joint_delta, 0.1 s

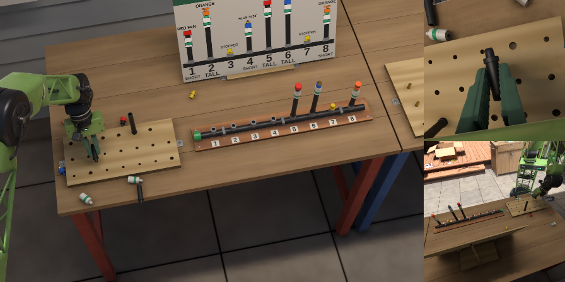R joints -12 47 96 -16 59 -14, 817 109 68, -30 -31 -90, -62 78 -6, 14. Torso joints 641. Base. Camera 136 -607 1736, 45 21 -87, 40 -92 -1

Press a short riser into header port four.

R539490499491425522486 B500500500
